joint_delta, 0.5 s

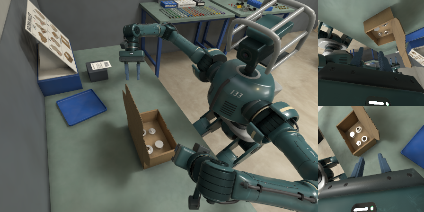R joints 122 66 -103 98 130 -75 -31, 465 -242 208, 17 59 -79, 91 -41 -10, 40. L joints 126 54 -112 84 152 -91 79, 439 210 239, -21 -65 -73, 76 -58 30, 44. Torso joints 246. Base. Camera 662 418 717, -33 -62 -71, -92 39 9

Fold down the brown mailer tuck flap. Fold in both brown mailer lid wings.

R412380545281605427206500 L344475675392535511653500 B500500500
